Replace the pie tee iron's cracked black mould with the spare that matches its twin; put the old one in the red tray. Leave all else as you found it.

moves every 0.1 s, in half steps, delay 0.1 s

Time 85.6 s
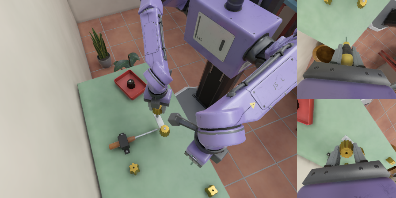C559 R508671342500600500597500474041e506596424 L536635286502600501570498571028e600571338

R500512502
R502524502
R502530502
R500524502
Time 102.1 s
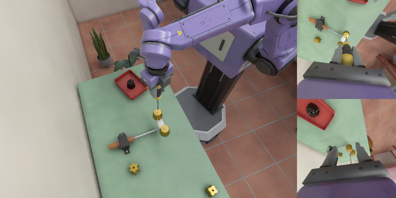C559 R505657381504591458600499508056e487590485 L508639342502600501577498564028e587567362

L502508498
L502516498500500502500
L502518498
L500512498
L500510498
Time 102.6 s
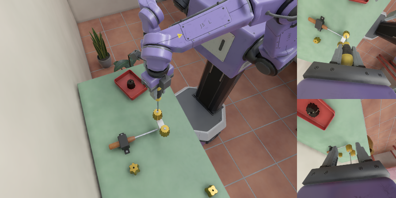C559 R505657381504591458600499508056e487590485 L508641342501600501577498564028e587567362

L500512500500508500500
L500510500500548500500
L500504502500592500500
L500504500500622500500e513512437
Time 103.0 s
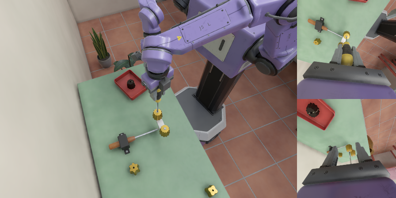C559 R506657382504591458600500508056e487590485 L508643342501600501583499556028e587568360

L500506500502630498500
L500506500502632498500
L502506500502632498500
L502506500502632498500e508526433
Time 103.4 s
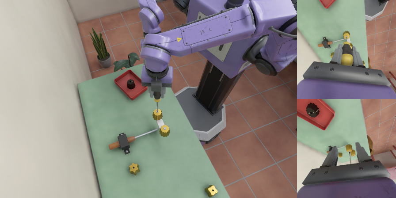C559 R506657381504591458600500508056e487590485 L508643342501600500598499481028e589570350

L502506500502632498500
L502506498500632498500
L502506498500632498500e505536438
L502506498500632498500
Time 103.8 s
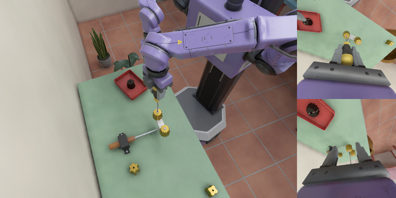C559 R506657381504591458600500508056e487590485 L508643343501600499552498414028e590574339

L502506498500632498500
L502506496500632498500e499544446
L502506496500632498500
L502506496500634498500
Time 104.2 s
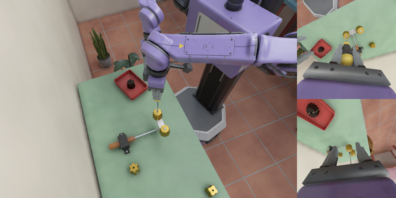C559 R506657382504591458600500508056e487590485 L508643343500600498471498404028e591581329

L502506496500634500500e496550456
L502506496500632500500
L500506496500632500500e492554462
L500506496500632500500
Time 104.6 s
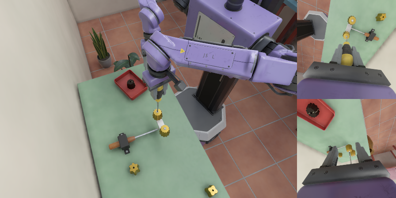C559 R506657382504591458600500508056e487590485 L509643342499600499409499458028e590590321

L500506496500632500500
L500506498500632500500e488552473
L498506498500632500500
L498506498500632500500
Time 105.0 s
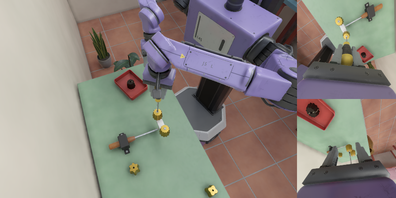C559 R506657381504591458600500508056e487590485 L509643342499600500408499539028e588598316

L498506498500632500500e485554481
L498506498500634500500
L498506498502634500500
L498506498502632500500e481554491
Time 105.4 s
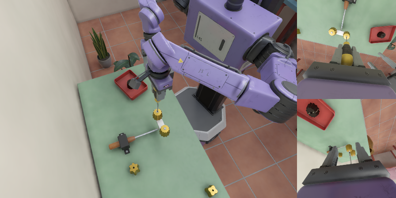C559 R506657381504591458600500508056e487590485 L509643342499600500467500594028e585607313

L498506500502632500500
L498506500502632500500
L498506500502626500500e482550497
L500506500502586500500
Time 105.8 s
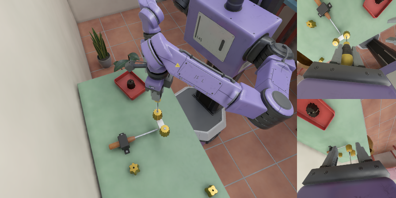C559 R506657381504591458600500508056e487590485 L508643342501600501548499588028e582615312

L500504500502542500500
hold
hold
L500504502
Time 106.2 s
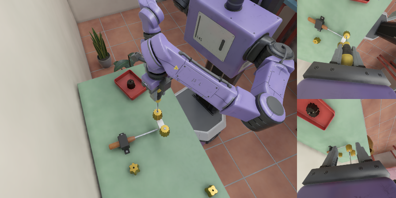C559 R506657381504591458600500508056e487590485 L508643342501600501577499564028e580619312

hold
L500496502
L500488502500494500500
L500486502500454500500
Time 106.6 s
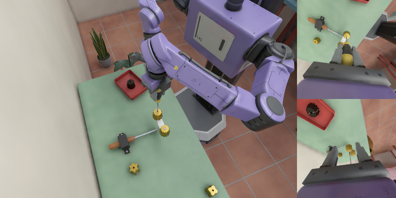C559 R506657381504591458600500508056e487590485 L508643342501600501577499563028e580619312

L502490500500410500500e518468499
L502496500500378502500e522462499
L502500500500370502500
L502500500500370500500
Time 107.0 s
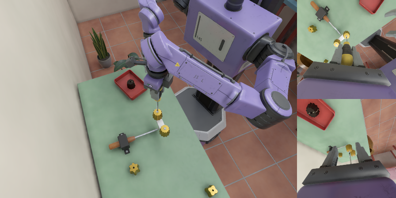C559 R505657381504591458600499508056e487590485 L508642342501600501550499586028e582614312

L502498500500370500500e520456507
L502496500500370500500
L502498500500370500500
L502498500500370500500
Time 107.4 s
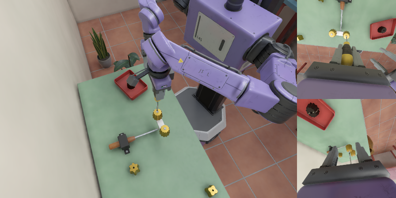C559 R505657381504591458600499508056e487590485 L509642342499600501469499595028e586605313

L500500502498370500500e515454519
L500498502498370500500
L500498502500370500500
L500498502500368502500e512452529
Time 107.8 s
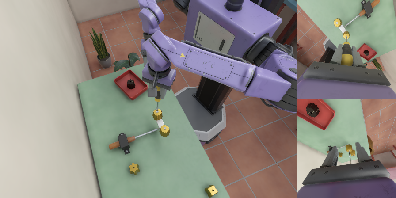C559 R506657381504591458600500508056e487590485 L509642342499600499405499532028e589596317

L500498502500368500500
L500498502500370500500e506458534
L500498502500370500500
L500500500500370500500
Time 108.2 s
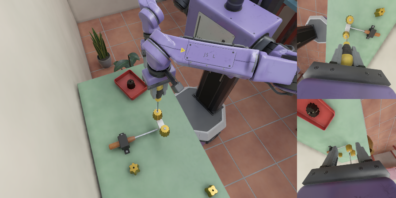C559 R506657381504591458600500508056e487590485 L509642342499600499413499450028e590587323

L500498500498370500500e503458546
L498498500498370500500
L498498500500370500500
L498498500500370502500e499464552
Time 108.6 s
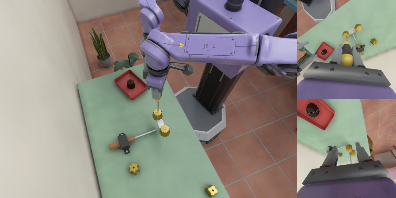C559 R506657381504591458600499508056e487590485 L509642342501600498479498402028e591580331

L500498500500370502500
L500500500500370500500
L500500498500370500500e493472558
L500498500500370500500
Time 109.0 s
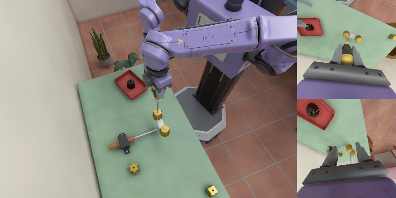C559 R506657381504591458600500508056e487590485 L508642342501600499558499419028e590573341

L500498500498370500500
L500498498498368500500e489482561
L500498498498370500500
L500498498500370502500
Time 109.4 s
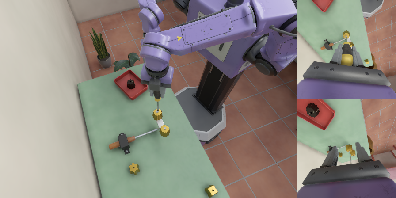C559 R505657381504591458600500508056e487590485 L508642342502600500599498489028e589569353

L502500498500376502500
L502502500500404502500
L502506500500440500500
L500510500500472500500
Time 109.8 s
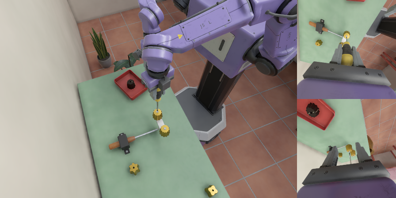C559 R505657381504591458600499508056e487590485 L508642342501600501583499556028e587567363

L500512500500496500500
L500510500500542500500
L500506502500586500500e509504453
L500504502500616498500
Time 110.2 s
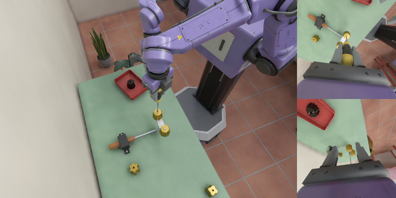C559 R506657381504591458600500508056e487590485 L508643342500600501576499565028e586567364

L500504500502626498500
L500504500502628498500
L502504500502628498500e510518431
L502504500502628498500
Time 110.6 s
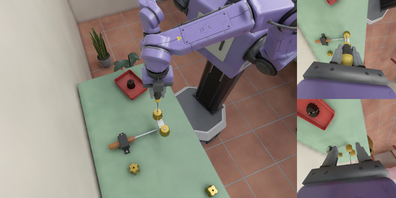C559 R506657381504591458600500508056e487590485 L508643342501600499600499496028e588569354

L502504500502628498500
L502504498502626496500
L502504500500626498500e505530438
L502504500500628498500
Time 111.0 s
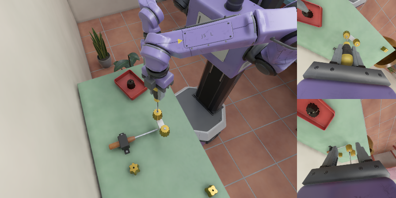C559 R506657381504591458600500508056e487590485 L508643342501600499567499425028e590572343

L504504498500628498500
L504504496500628498500e501540444
L502504496500626498500
L502504496500626498500
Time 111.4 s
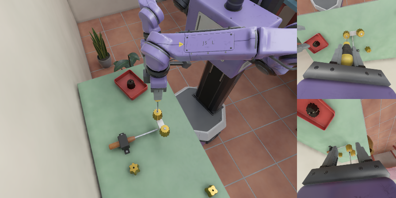C559 R506657382504591458600500508056e487590485 L508643343500600498493498400028e591578333

L502504496500626498500e497544452
L502504496498628500500
L502504496498628500500
L502504496500628500500e496548460
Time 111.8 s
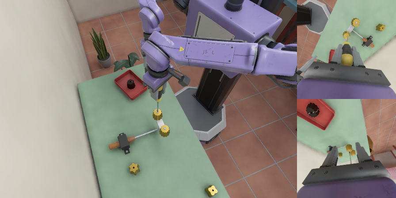C559 R506657381504591458600500508056e487590485 L509643343500600499431499428028e591586324

L500504496500628500500
L500504496500626500500
L500504496500626500500e490552470
L500504496500626500500
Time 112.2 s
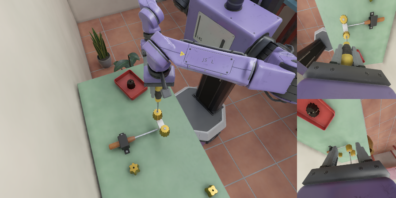C559 R506657381504591458600500508056e487590485 L509643342499600499400499510028e589594318

L498504496500628500500
L498504496502628500500e489550479
L498504496502626502500
L498504498502626502500
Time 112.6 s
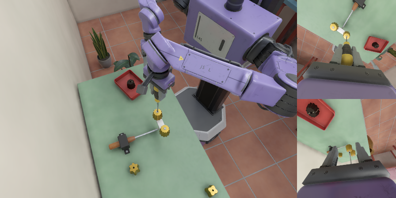C559 R506657381504591458600500508056e487590485 L509643342500600500438500578028e587602314

L498504498502626502500e483550487
L498504500500628500500
L498504500502628500500
L498504500502628500500e484554493
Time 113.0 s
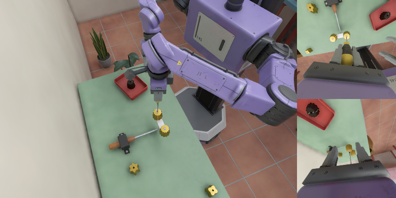C559 R506657381504591458600500508056e487590485 L509643342500600500512500599028e584610312

L500504500502620500500
L500504500502582500500
hold
L500504500502510500500
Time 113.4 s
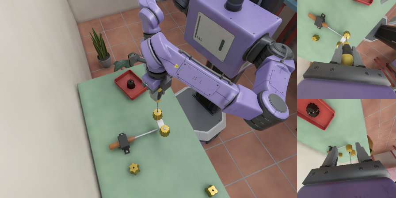C559 R505657381504591458600499508056e487590485 L508643342501600500575500567028e581617312

hold
hold
L500496500
L500488500502494500500
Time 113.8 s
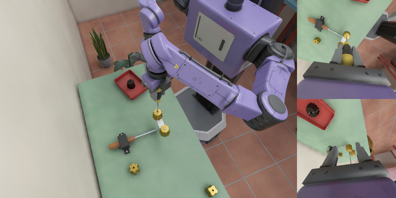C559 R506657381504591458600500508056e487590485 L508643342501600500577500564028e580618312

L502486500502454500500
L502490500502410502500e514466501
L502496498500380502500e520462501
L502498498500372502500
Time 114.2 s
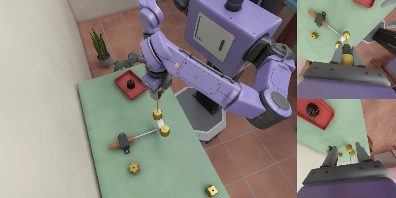C559 R505657381504591458600499508056e487590485 L508642342501600501559499581028e582614312

L502498498500370500500
L502498500500368500500e519454509
L502498502500368500500
L500500502500370500500
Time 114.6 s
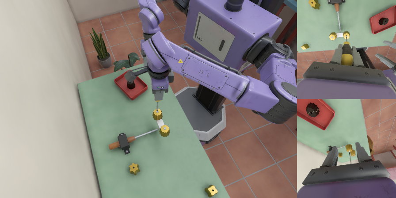C559 R505657381504591458600499508056e487590485 L509642342499600501490499600028e586606313

L500500500500370500500e515452519
L500498500500370500500
L502498502498370500500e513454523
L502498502498370500500
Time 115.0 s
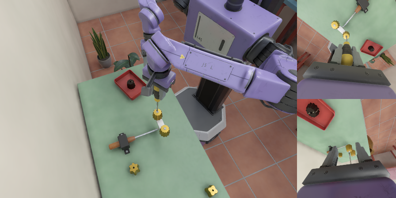C559 R505657381504591458600499508056e487590485 L509642342499600500414499550028e589597316

L500498502500370500500
L500498502500370500500e508454534
L500498500500368500500
L500500502500368500500
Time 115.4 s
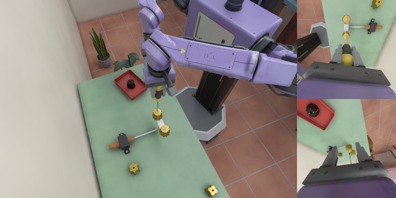C559 R506657381504591458600500508056e487590485 L509642342499600499402499480028e591588322

L498498500500370502500e502458544
L498498502500370500500
L500498500500370500500
L500498500500370500500e497462554
